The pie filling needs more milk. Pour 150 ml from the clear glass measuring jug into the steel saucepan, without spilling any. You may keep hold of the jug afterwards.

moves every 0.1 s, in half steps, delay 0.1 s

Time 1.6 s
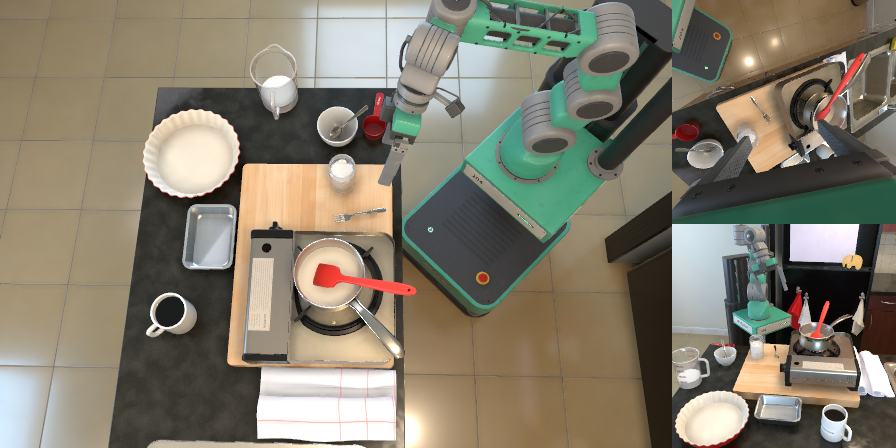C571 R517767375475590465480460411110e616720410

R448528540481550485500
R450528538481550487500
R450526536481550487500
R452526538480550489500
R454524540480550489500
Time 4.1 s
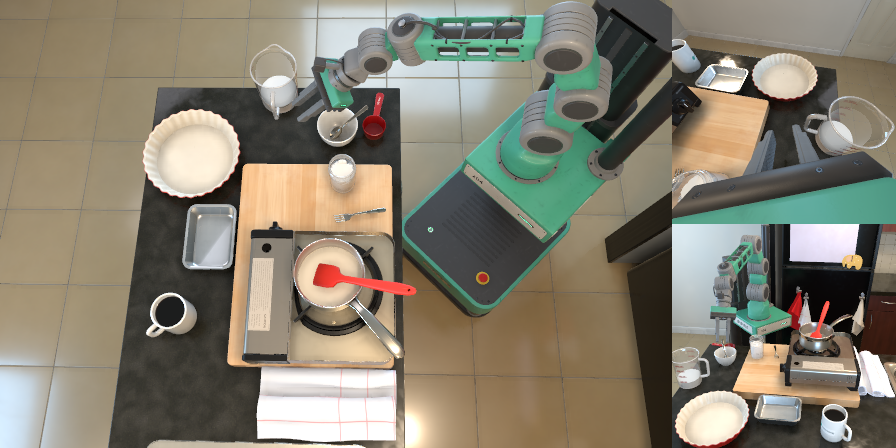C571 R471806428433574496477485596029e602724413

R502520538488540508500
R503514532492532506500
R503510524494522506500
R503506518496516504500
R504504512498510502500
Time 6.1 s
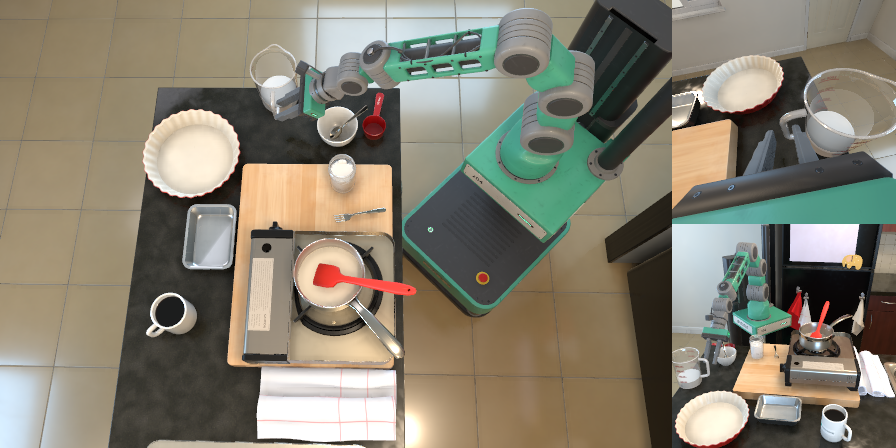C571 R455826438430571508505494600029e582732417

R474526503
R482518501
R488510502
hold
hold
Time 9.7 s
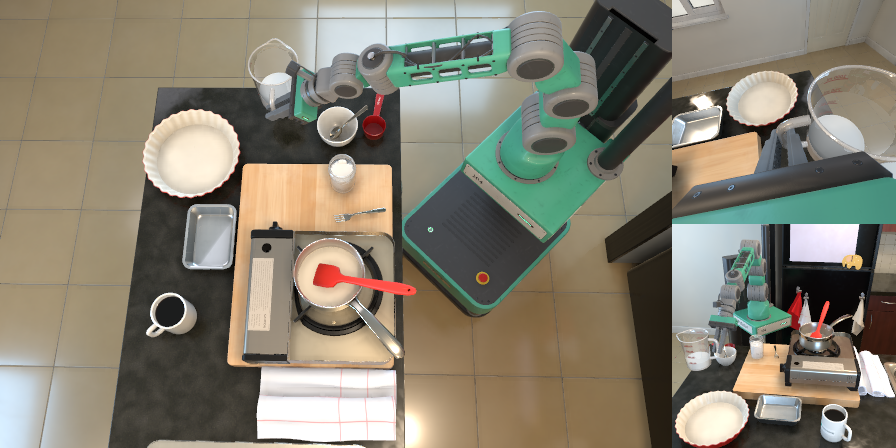C571 R454805421430570510507494600012e591726410

R526452401
R524452399504502502500
R524452399
R524452397
R526450401502500500500
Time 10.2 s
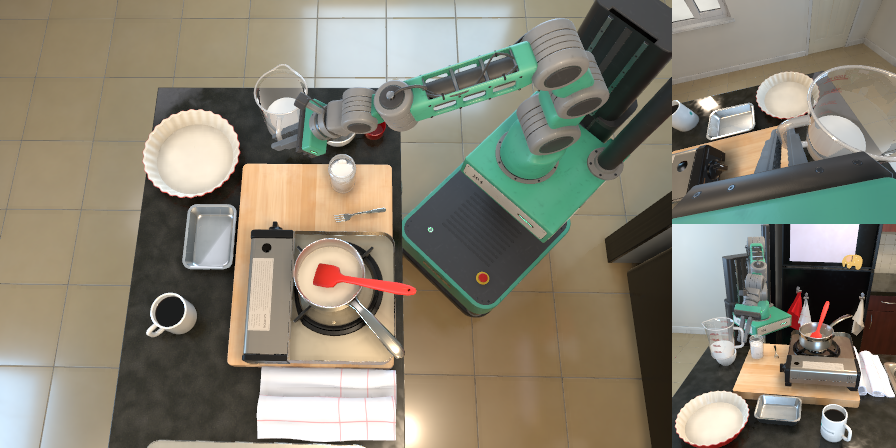C571 R460794395430570512509493599012e597724404

R526450401502502500500
R524448401500502500500
R524446401496502502500
R524444405494502502500
R524442403492500502500
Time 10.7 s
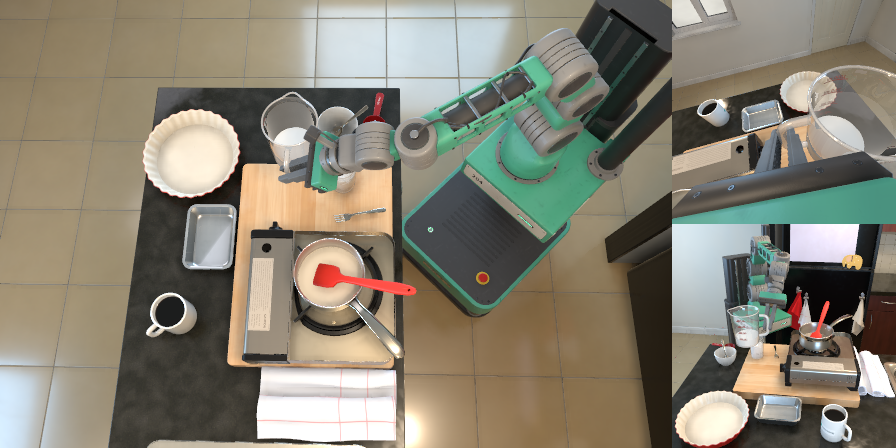C571 R467781370430570511512497599012e597724398

R524440401490500502500
R524440403486502503500
R524440405486502503500
R524438405484500503500
R522438403482500503500
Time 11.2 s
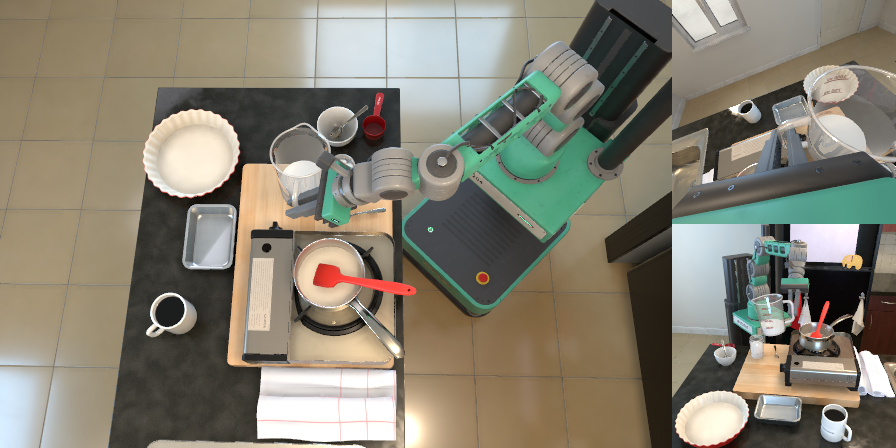C571 R473766345429570502514511598012e596725391

R522440403480502503500
R520444401478502505500
R518444399476502505500
R518448399474502505500
R514456392472502507500
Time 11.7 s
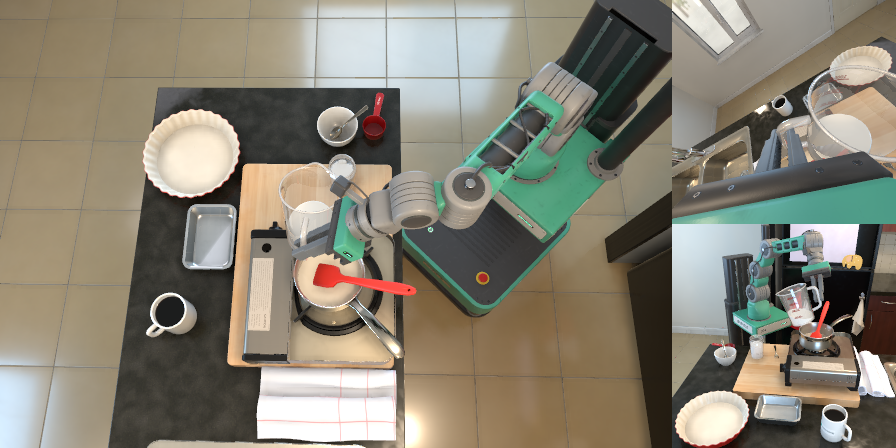C571 R477752319427567488516534593012e593728381

R509472388470502507500
R503486388470502509500
R496510394470502509500
R490532402472502507500
R485546421478502505500
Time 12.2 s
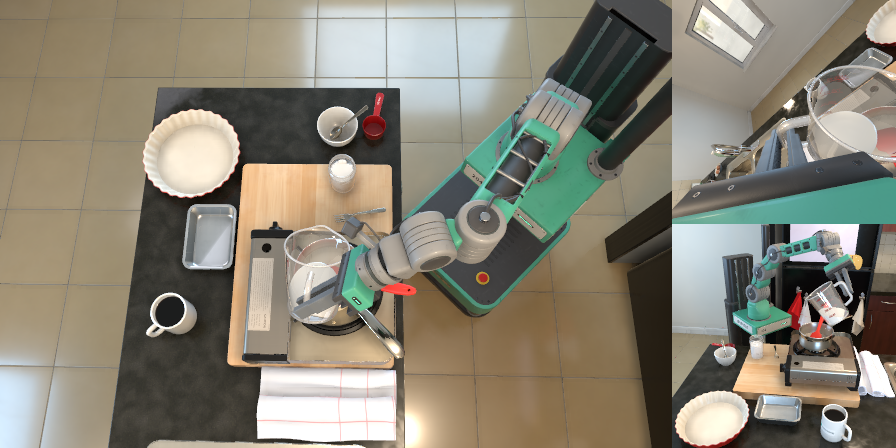C571 R478750290423556471515561578012e590734372

R480548439484502503500
R486542459490500504500
R491528480496500502500
R496514494500500502500
hold
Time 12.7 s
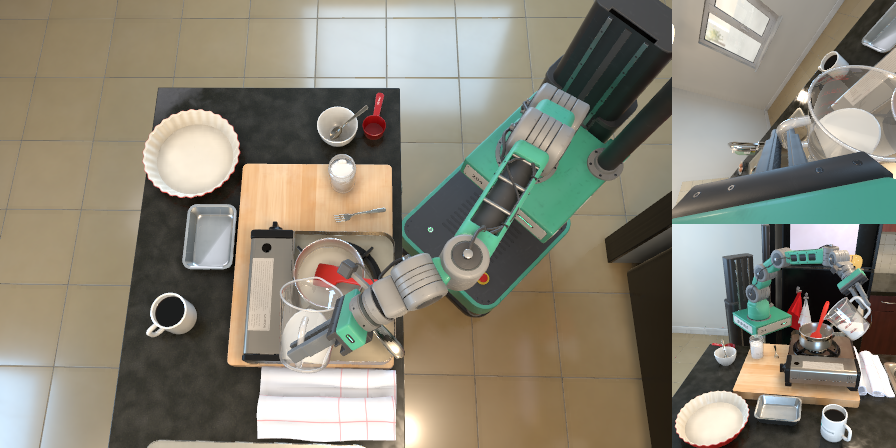C571 R474760277421550465514571569012e588738369

R500498502500500500500
hold
hold
hold
hold
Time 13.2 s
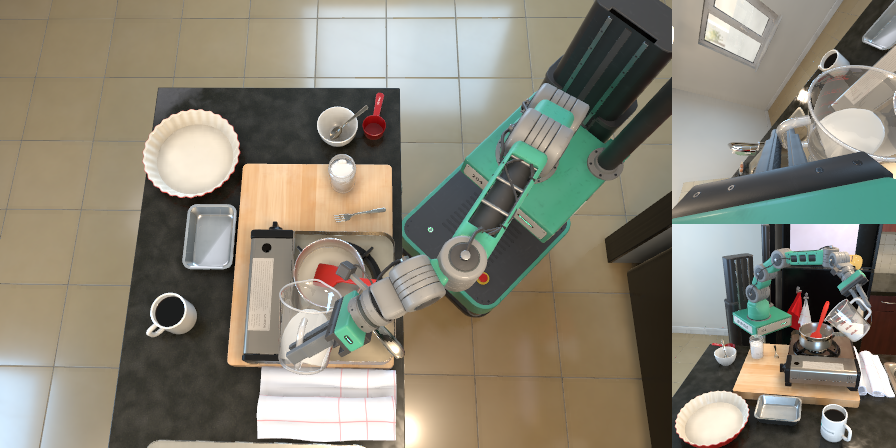C571 R474761277421550465514571569012e588738369

hold
R502494504
hold
hold
hold
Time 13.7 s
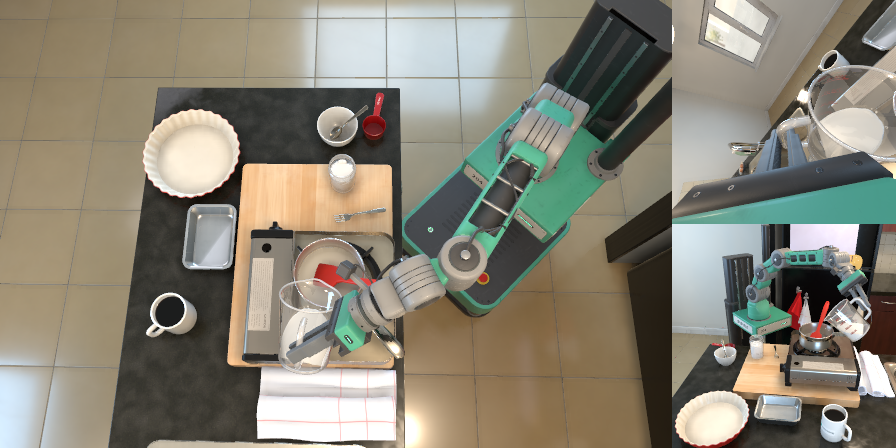C571 R474760277421550465514571569012e588738369

hold
hold
R502496504500500502500
R504494508494500502500
R503494514486500503500
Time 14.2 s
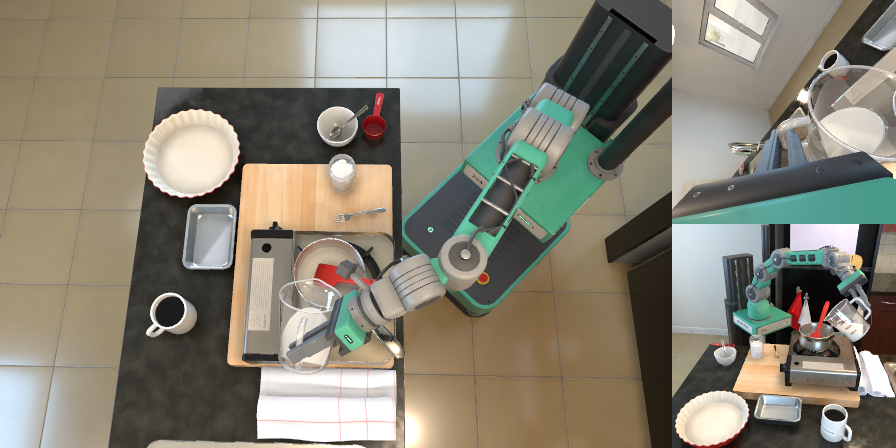C571 R474760277421549464514572568012e588737370

R505490524478500505500
R507490530472500505500
R509482534470500505500
R509480534472502505500
R507480526480502503500
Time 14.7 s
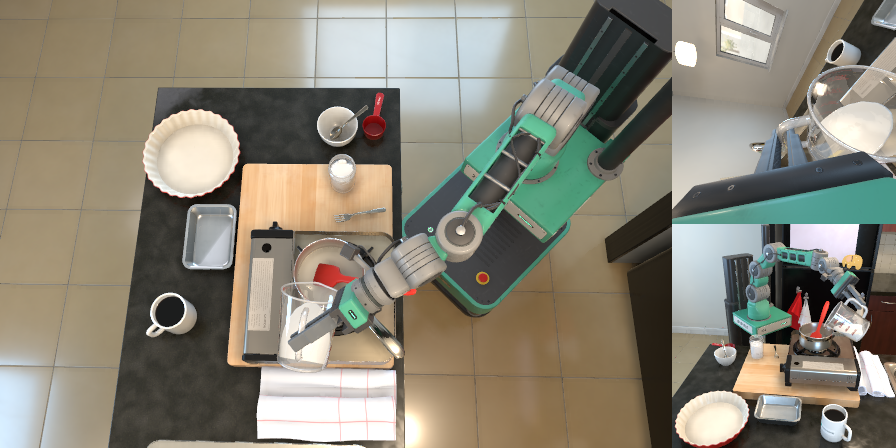C571 R475758283419535453510587548012e594730383

R505484518488500502500
R504484512492500502500
R504490510494502502500
R502490506494500502500
R502494506496500502500
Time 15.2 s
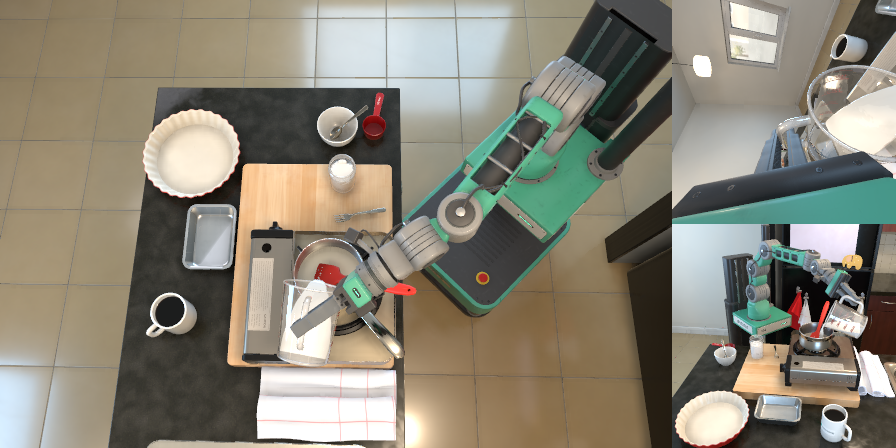C571 R476755287418529451509592539012e597729387

R502492508496500502500
hold
R502492502496500502500
R500494504496500502500
R502492506496500502500
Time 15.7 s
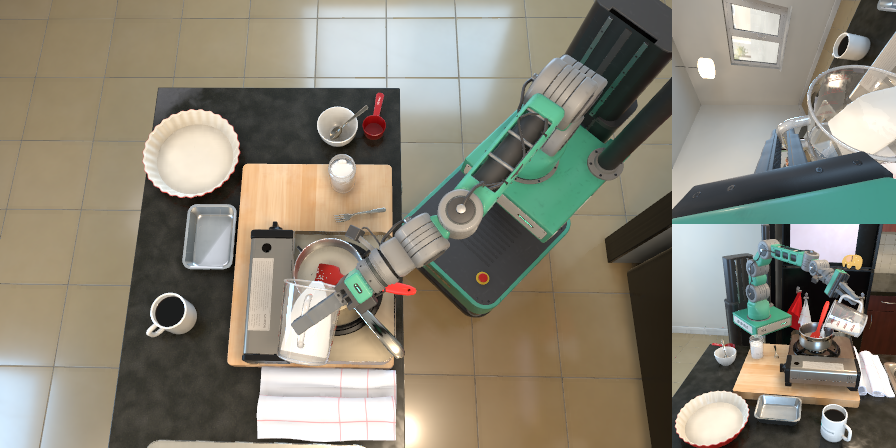C571 R476755288418526449508593535012e597728388

R502490506496500502500
R502492506
R502494506496500500500
R504492506496500500500
R504492506496500502500
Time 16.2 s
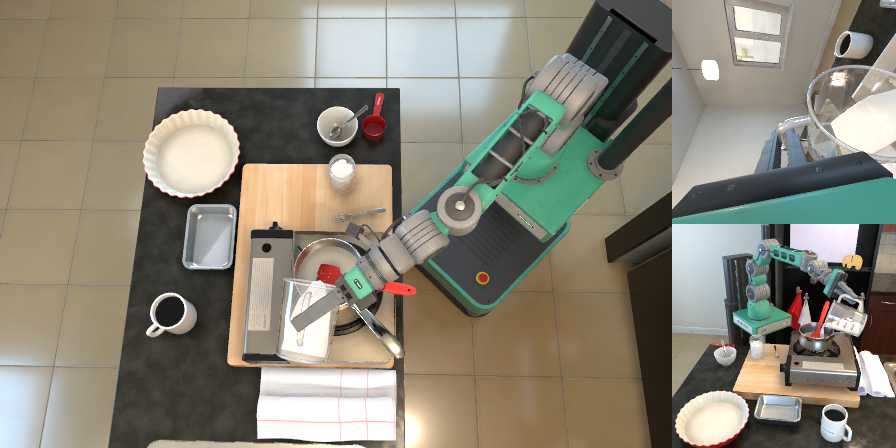C571 R476754289418524448508594532012e598728389

R502492506496500502500
R502494506496500502500
R502494506496500502500
R502494506496500502500
hold
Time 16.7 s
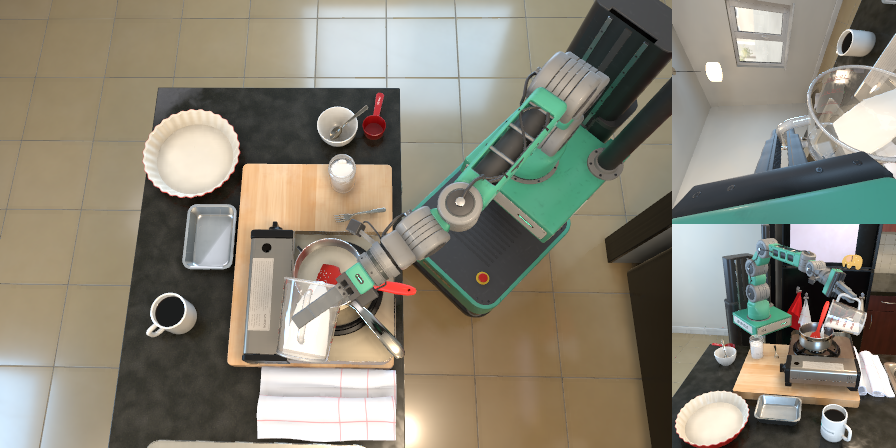C571 R477753291418521448506596529012e599727391

R502492506496500500500
R502492506496500502500
R502492506496500502500
R502494504496500502500
R502494504
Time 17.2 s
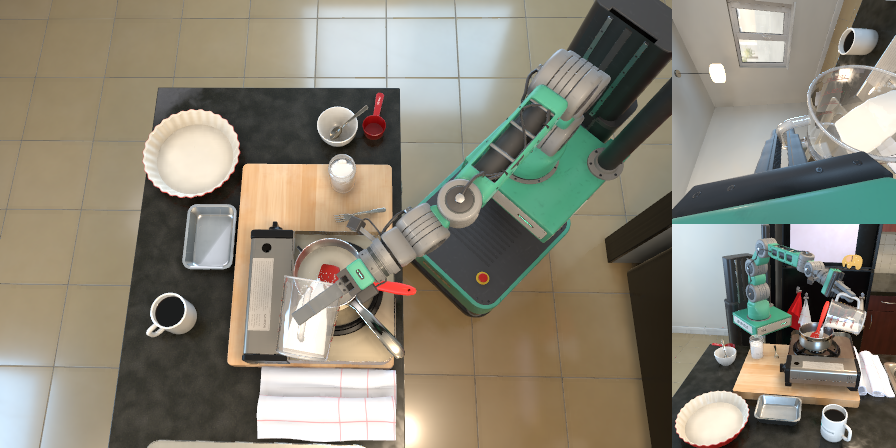C571 R477752292417520447506596526012e599727392

R502494506496500502500
R502494506496500500500
R502494504496500500500
R502494504496500502500
hold
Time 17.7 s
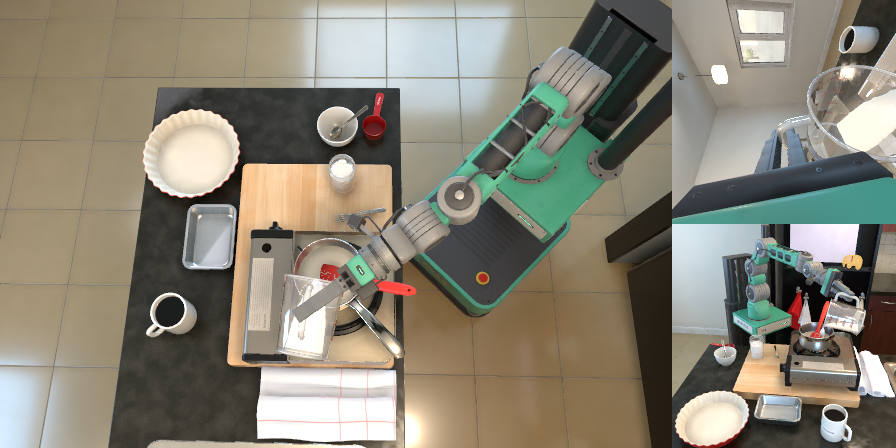C571 R477751293417518446506597523012e600727393

R500498500500500500500
R498504490508500498500
R497512478516500497500
R495524466526500497500
R494530462532500495500
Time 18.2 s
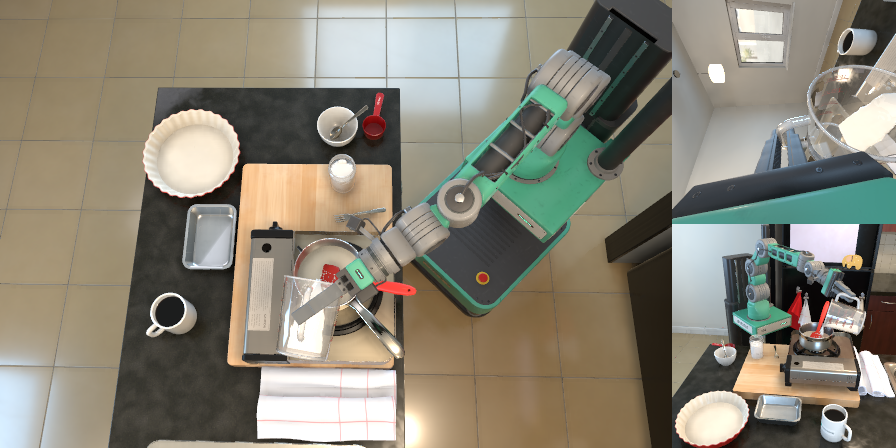C571 R476753290418523448507595531012e598728389

R494536460534500495500
R494532462534500495500
R495530466534500493500
R495524470532500493500
R497518476524498497500
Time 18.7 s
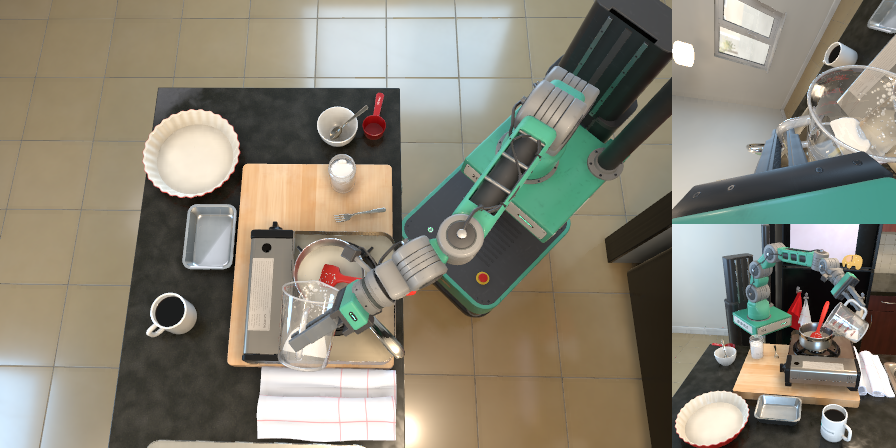C571 R475762280420544460513579560012e590735374

R499510486516498499500
R500502496508500498500
R502496500504500500500
hold
R502496502
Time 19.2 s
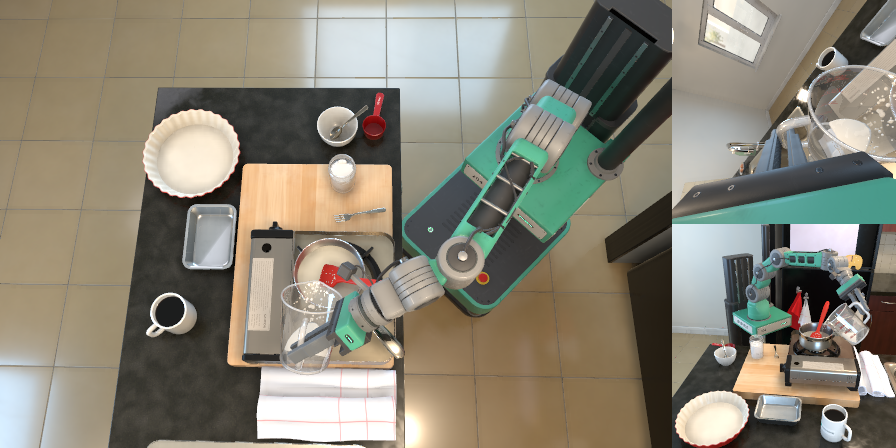C571 R474765277421549464514572568012e588737370

hold
hold
hold
hold
hold
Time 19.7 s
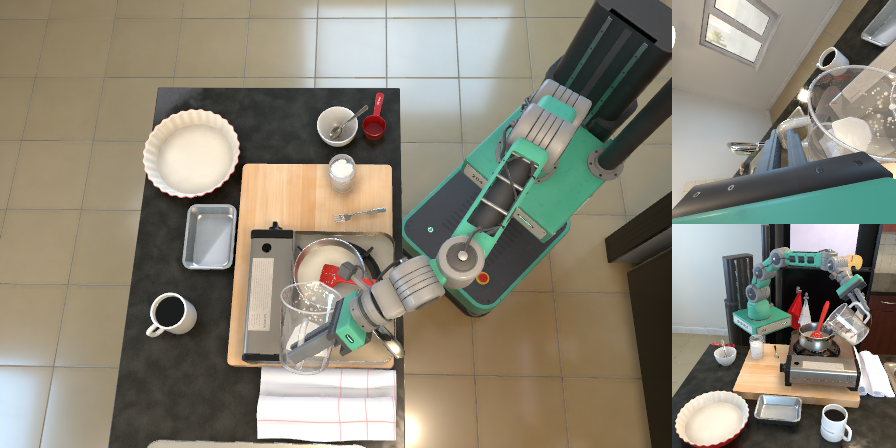C571 R474765278421549464514572568012e588737370

hold
hold
hold
hold
hold
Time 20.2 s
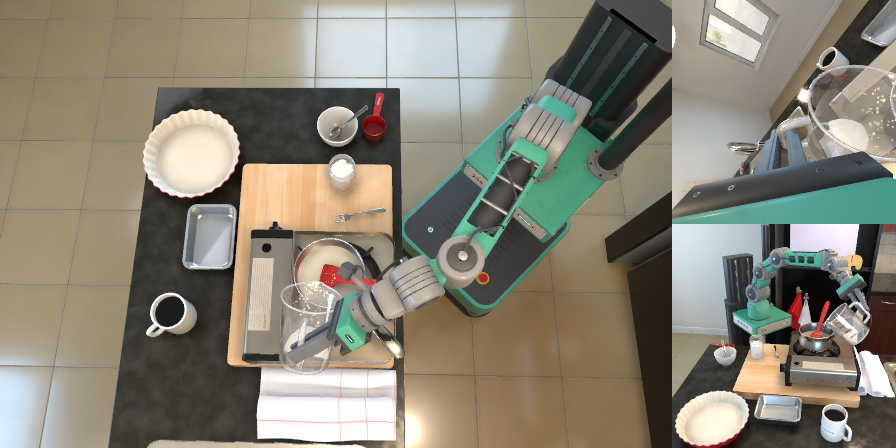C571 R474765278421549464514572568012e588737370

hold
hold
hold
hold
hold
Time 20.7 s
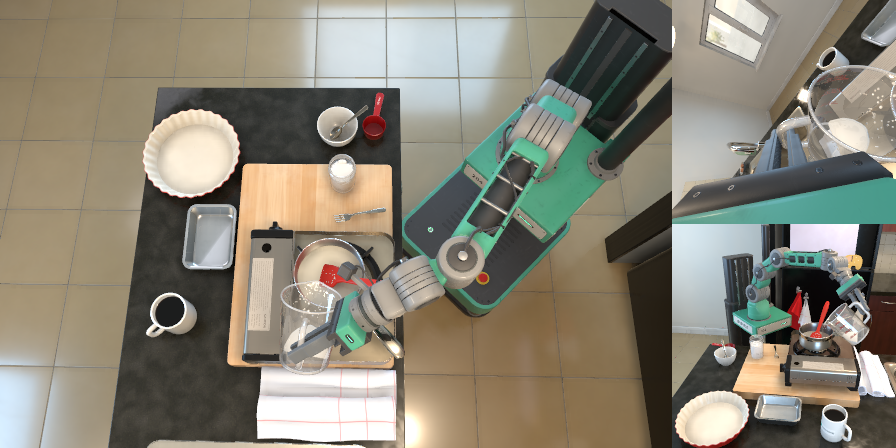C571 R474765278421549464514572568012e588737370

hold
hold
hold
R504496496504498500500
R508496490506496498500
